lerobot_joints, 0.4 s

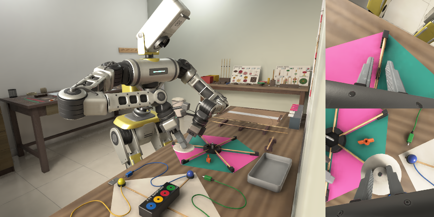R joints 69 54 -87 134 -126 66 39, 370 -103 95, 34 33 -88, 70 -71 0, 27. L joints 41 27 -65 111 -103 97 -78, 261 33 22, -42 -22 -88, -46 89 0, 26. Torso joints 347. Base. Camera 877 -643 419, -74 63 -24, 66 75 -3
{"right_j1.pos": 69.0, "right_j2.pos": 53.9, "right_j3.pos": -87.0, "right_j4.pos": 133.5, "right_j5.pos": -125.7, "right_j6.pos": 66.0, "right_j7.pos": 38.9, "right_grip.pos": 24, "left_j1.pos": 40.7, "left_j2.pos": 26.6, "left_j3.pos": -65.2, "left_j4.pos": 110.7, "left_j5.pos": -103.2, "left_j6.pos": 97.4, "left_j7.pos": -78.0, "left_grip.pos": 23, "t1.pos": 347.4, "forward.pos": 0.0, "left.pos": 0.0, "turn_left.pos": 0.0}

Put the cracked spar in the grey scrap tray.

{"right_j1.pos": 69.0, "right_j2.pos": 53.9, "right_j3.pos": -87.0, "right_j4.pos": 133.6, "right_j5.pos": -125.7, "right_j6.pos": 66.0, "right_j7.pos": 38.9, "right_grip.pos": 17, "left_j1.pos": 40.7, "left_j2.pos": 26.6, "left_j3.pos": -65.2, "left_j4.pos": 110.7, "left_j5.pos": -103.3, "left_j6.pos": 97.3, "left_j7.pos": -78.0, "left_grip.pos": 0, "t1.pos": 347.4, "forward.pos": 0.1, "left.pos": 0.0, "turn_left.pos": 0.0}
